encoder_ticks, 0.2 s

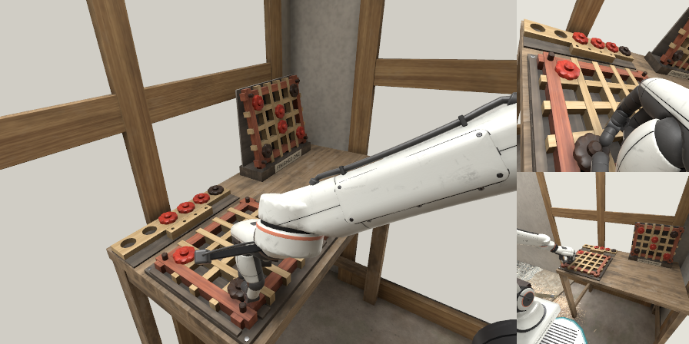R joints -10 -17 139 -61 45 78, 497 -18 51, 12 3 -99, 72 -70 6, 3, tips 25 48 155, 26 82 157, 10 64 90, -14 61 80, -32 59 72. Torso joints 343. Base. Camera 213 332 524, 50 -75 -44, -84 -53 -6
1937,1851,3629,1352,2562,2940,3,25,48,155,26,82,157,10,64,90,-14,61,80,-32,59,72,343,0,0,2048

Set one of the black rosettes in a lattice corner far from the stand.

1938,1857,3634,1345,2552,2955,1,26,54,152,27,76,155,9,64,89,-14,61,80,-31,59,73,342,0,0,2048
